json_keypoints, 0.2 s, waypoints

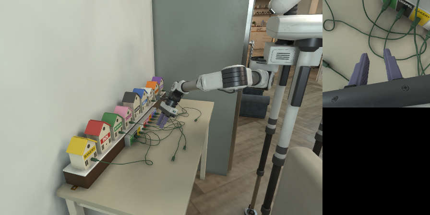R 730 210 112, 36 38 -85, 73 -68 1, 28. Base. Camera 381 1132 642, 32 -86 -40, -94 -33 -3
{"arm": {"points": [686.4, 165.0, 213.8, 712.6, 226.7, 111.4, 747.6, 194.3, 111.9]}, "base": [0.0, 0.0, 0.000]}

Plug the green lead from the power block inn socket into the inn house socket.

{"arm": {"points": [649.7, 151.5, 198.3, 657.2, 219.0, 96.4, 699.9, 197.9, 96.8]}, "base": [-0.2, 0.4, 0.000]}
